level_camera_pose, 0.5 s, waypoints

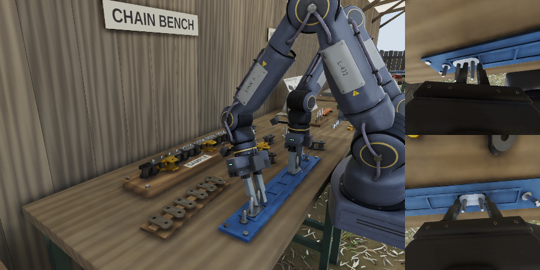R 313 363 840, -1 100 0, 61 0 79, 58. L 138 361 614, 22 91 -37, 86 0 51, 20. Base. Camera 397, -1 28 96, 100 2 0
R578591460499600500561500579058 L534590404522591463586500551020 B500500500

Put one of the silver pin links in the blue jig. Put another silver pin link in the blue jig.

R576571470496600502571502570066 L534578406521591463586500551020
